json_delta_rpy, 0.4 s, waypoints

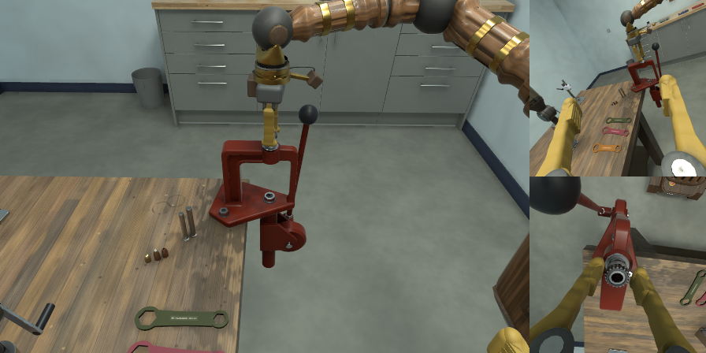R 498 -450 208, 0 0 -100, 12 99 0, 36. L 378 91 365, 39 -92 -7, -91 -37 -19, 100. Camera 502 197 620, 1 -77 -63, -100 -2 0

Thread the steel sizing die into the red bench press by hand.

{"right": {"position": {"x": 0.4, "y": -0.3, "z": 0.6}, "rotation": {"roll": 0.0, "pitch": 0.0, "yaw": 0.1}, "grip": 0.00}, "left": {"position": {"x": 1.0, "y": -0.2, "z": 0.2}, "rotation": {"roll": -0.1, "pitch": 0.0, "yaw": 0.2}}}
